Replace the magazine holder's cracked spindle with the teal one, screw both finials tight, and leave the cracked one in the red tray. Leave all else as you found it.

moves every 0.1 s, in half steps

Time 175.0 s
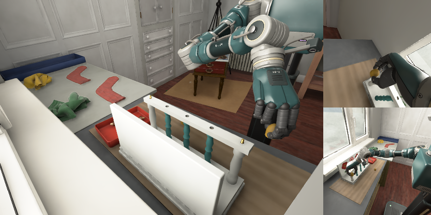C533 R562568324501600490492490401019t515529624i524564625m506562625r490543556l478542551e532552424

R486470499494464501500
R486474499494464501500
R486474499494462501500
R481476498494462501500
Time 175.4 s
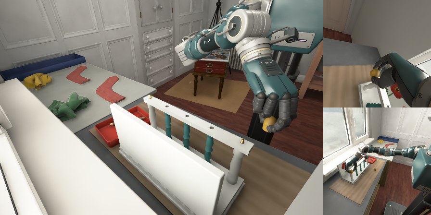C533 R559563324503599487518487402019t515529624i524564625m506562625r490543556l478542551e529549426

R477478498494464501500
R465484496494466501500
R449492494496472499500
R442502494496482499500
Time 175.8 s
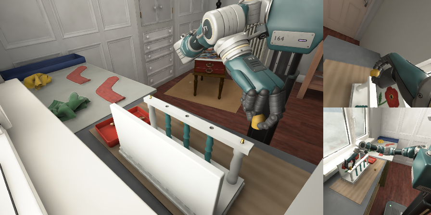C533 R550560322507599485538483409019t515529624i524564625m506562625r490543556l478542551e528547427

R448508496497492500500
R467508497
R486504499
hold
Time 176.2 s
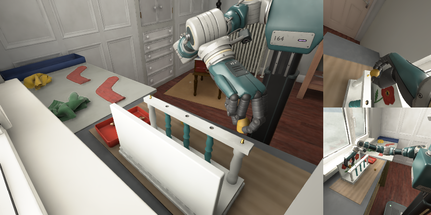C533 R543562322507598484540483410019t515529624i524564625m506562625r490543556l478542551e528546427

hold
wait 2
R506516502
R509532502502498501500
R507534500
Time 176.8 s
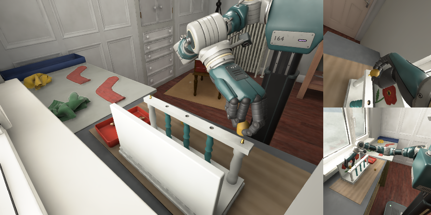C533 R544565322507599484541483410019t515529624i524564625m506562625r490543556l478542551e528548428

R506524499
R506514499
R506506499
R505500496500500500500
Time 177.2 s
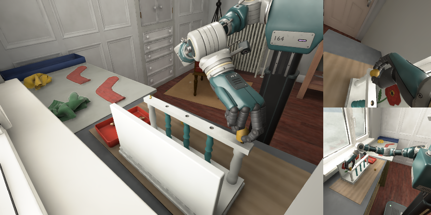C533 R544568322506599485541483410019t515529624i524564625m506562625r490543556l478542551e529550428

R504502495
R504502495
R505500496503500502500
R505500496511500506500
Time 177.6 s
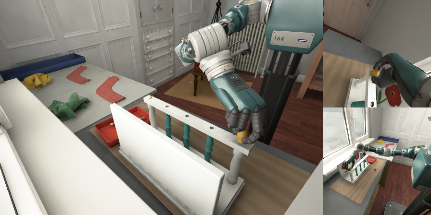C533 R544569321507599485541484410019t515529624i524564625m506562625r490543556l478542551e529549427

R506500495517500508500
R506500495521500508500
R507500498520500507500
R503498500512500507500
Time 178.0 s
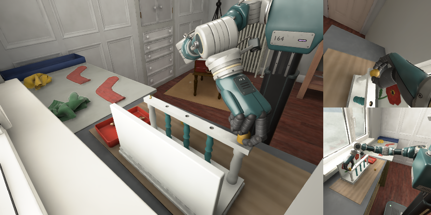C533 R544569321501600497541497409019t515529624i524564625m506562625r490543556l478542551e531544421

hold
hold
hold
hold
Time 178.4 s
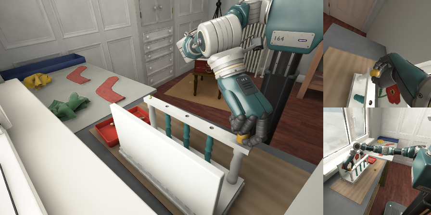C533 R544569321499600501542501409019t515529624i524564625m506562625r490543556l478542551e531543420

hold
R504500501
R504502501
hold
hold
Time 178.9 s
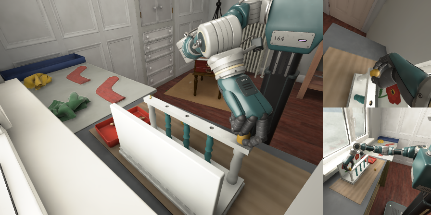C533 R544569321499600501541501409019t515529624i524564625m506562625r490543556l478542551e531544420

hold
hold
R504500501500542500500
R506502499502586501500
R506502499500606500500
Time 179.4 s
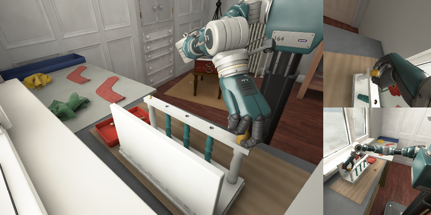C533 R544570321499600501524501403019t515529624i524564625m506562625r490543556l478542551e530544422

R506500499500608500500
R504500498502608501500e518496466
R504500498500608503500
R504500498500608503500
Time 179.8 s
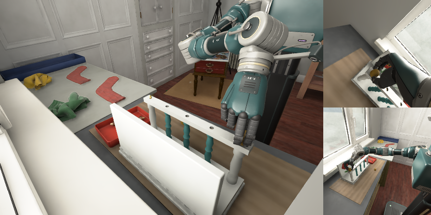C533 R545570321500600501450501413019t514529624i524564625m506562625r490543556l478542551e533544417

R504500498502602501500t502515496i499493498m500494498
R504500498502566501500t501505499i500498499m500498499
Rt501500500i500501500m500501500
Rt502499500i500502500m500501500
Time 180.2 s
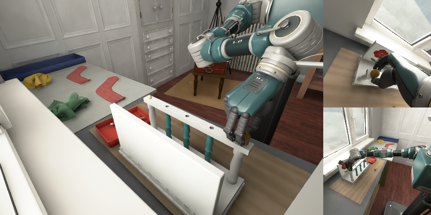C533 R545570321500600500411500454021t513528624i524564625m506563625r490543556l478542551e540544408

Rt502499500i500502500m500502500
Rt501498500i500503500m500502500
Rt501497500i500503500m500504500
Rm500503500
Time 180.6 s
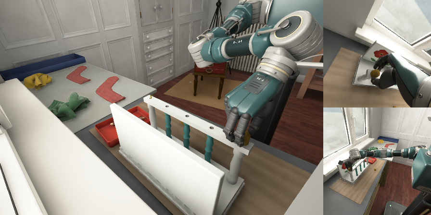C533 R545570320500600501411500454027t514525624i524567625m506566625r490543556l478542551e540544408

R504498501500492500500m500503500r500498502l500499501
R502498501500454500500i500501500r500498506l501498505e473496530
R499498502500414500500r500499505l500498504
R496498505500390500500t501500500r500500503l501498505
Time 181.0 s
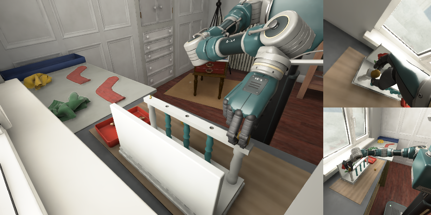C533 R545570320499600502429501430030t514524624i524569625m506569625r490541560l478540555e535544414

R500498503498382499500r500500505l500499504
R502498501498384499500l501499504
R504498498498386499500r500500504l500500502e478472523
R504496498497392498500e481450506
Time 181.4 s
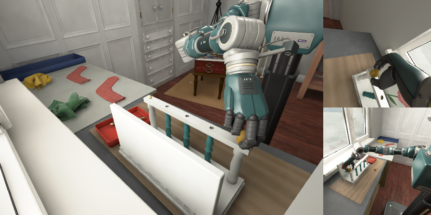C533 R545570321499600502502502400030t515524624i524569625m506569625r490541565l479539559e529542423

R501496498497398498500
R500496500497398498500l501500501
R503498500500396497500
R504496498498400499500t500504500i500497500m500495500
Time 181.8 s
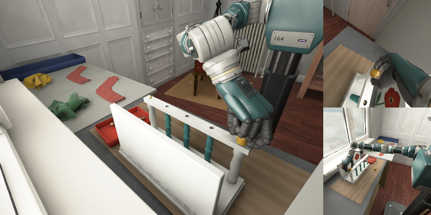C533 R544570321499600501568501427030t515524624i524569625m506569625r490541566l479539560e531537416

R506498499498414499500t500510500i500491500m500490500
R503500500498426499500t500502499i499500500m500499499
R503500500500434500500t500507498i499499499m500499498r500500499l500500499
R504500501499454502500t500514496i499496498m500496497r500500497l500500497
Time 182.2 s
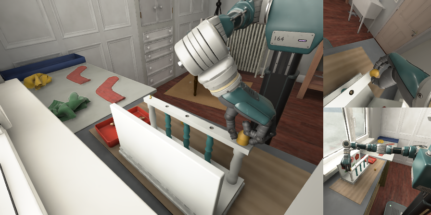C533 R544569320500600500595500468023t516527624i523566625m506564625r490541566l479539560e543529400

Rt500518495i499491498m500493498
R503498502499498502500m500494498r500500497l501500497e502488497
R504498501502504501500t501518494i499491498m500493498r500500497l501501497
R503498502502524501500t501518495
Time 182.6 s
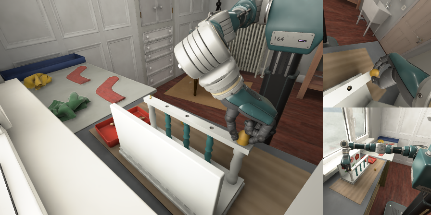C533 R544569320500600500598500481020t516530624i523565625m506563624r490540562l479539556e546526397

R503498502500550503500t500512497i499493499m500495499r500500497l500500498
R502498504499566502500i499494499l500500498
R503498502500576500500r500501497l500500498
R504500501500590500500t502514496i499494498m500495497l500501498
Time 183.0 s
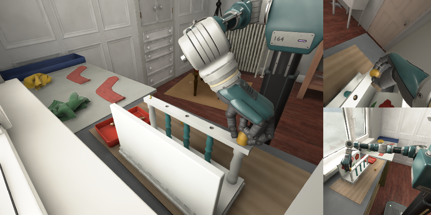C533 R544570320499600501582501443020t514529624i523565625m506563625r490541559l479540553e534533411

R504500501502600501500t502516495i499493497m500493497r500501498e455514573
R504500501500600500500t502517495r500501498l500501499
R504500501500596500500t503519494i499492497m499492497l500501499e473484542
R506500499500596500500i499492498r499501499
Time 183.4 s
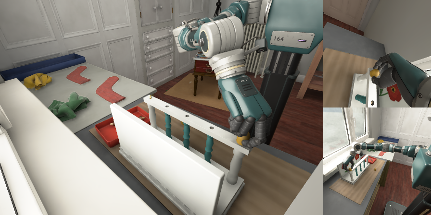C533 R544570321499600501527501404019t514529624i524564625m506563624r490542557l478541551e526534424

R506500499502596501500r499501499
R506500499502600501500
R504500498502608501500e518486463
R504500498500614500500
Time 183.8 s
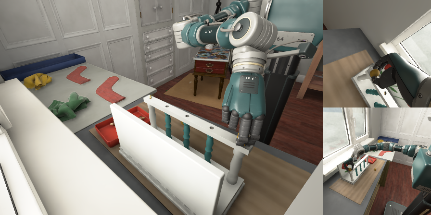C533 R544570321500600502458501409019t514529624i524564625m505562624r490543556l478541551e527531421

R504500498502618501500
R504500498502600501500t502512497i499496499m500495498
R504500498502558501500t501502500i500499500m500499500e531494456
Rt501499500i500501500m500501500
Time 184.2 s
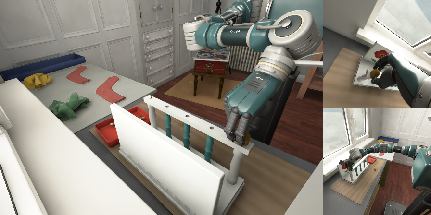C533 R544570321500600501412500453020t513528624i523564625m505563624r490543556l478541551e534530410

R503500500502502501500t502499500i500502500m500501500
Rt502499500i500503500m500502500
R506500499t501498500i500503500m500503500
Rt501498500i500501500
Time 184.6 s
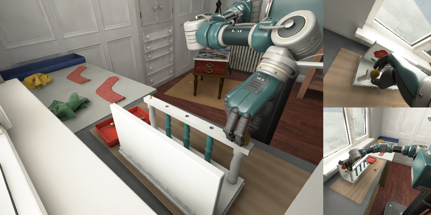C533 R544570320499600501411500453025t514526624i523567625m505565624r490543556l478541551e534529409

hold
hold
R502498501m500501500r500499502l500499501
Ri500501501m501502501r501497503l501497503
R502498501i500502501r500498506l501498505
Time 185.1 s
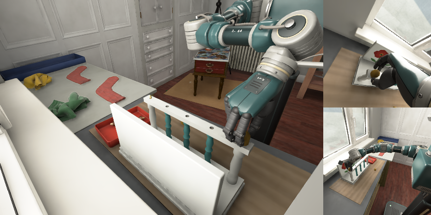C533 R544570321500600501411500454028t514524624i523568625m506568625r490540558l479539553e534529409

Rt501500500r500499504l500499503
Ri500501500m500501500r500500503l500500502
Rt501499500i500501500m500502500r500500502l500500502
R503500502t500498500i500502500m500502500r500500502
R500500503500498500500r500500502l501500502
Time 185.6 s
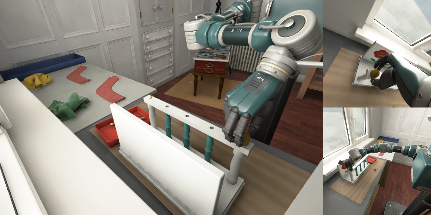C533 R544570321499600501411500454031t515524624i523570626m506570625r490540563l478539557e534529409

R500500503500496500500m500501500r500500502l501500502
R500498503500494500500r500500502
R502498501500462500500r500500502l500500502
R502500501500422500500l500500501
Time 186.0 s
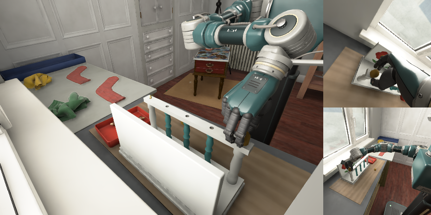C533 R544570321500600502422501438033t515523624i523571626m506571625r490540566l479539559e532530412

R500500503500396500500e458502566
R500498503500386500500
R503498500498390499500e474496548
R504500498498398499500
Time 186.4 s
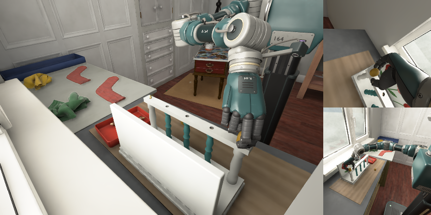C533 R544570321499600502486502401033t515523624i523571626m506571625r490540566l479539560e525530424

R504498498498404499500
R503498500500406497500
R503498500500406497500
R503498500498402499500
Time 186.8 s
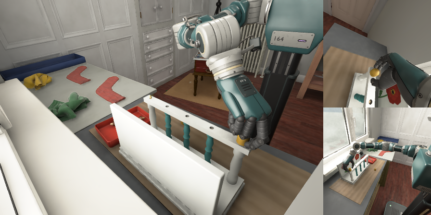C533 R544570321499600502543502410033t515523624i523571626m506571625r490540566l479539560e526532422

R503498500497396498500
R504500501497402498500e551482419
R506500499498418499500
R503498500499430502500
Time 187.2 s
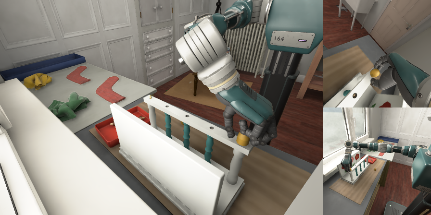C533 R544570321500600501592500461033t515523624i523571626m506571625r490540566l479539560e536529408

R503498500499438502500
R504498501499462502500
hold
hold
